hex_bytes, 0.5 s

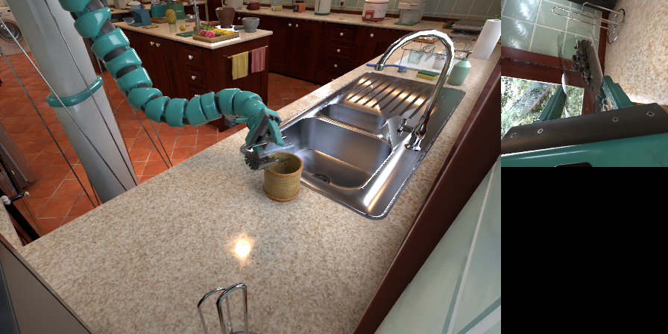R 45 351 511, 19 10 -98, -44 90 0, 65. Camera 1397, -1 61 79, 100 1 0

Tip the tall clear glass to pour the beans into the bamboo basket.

7E47C87CB8A6867710833
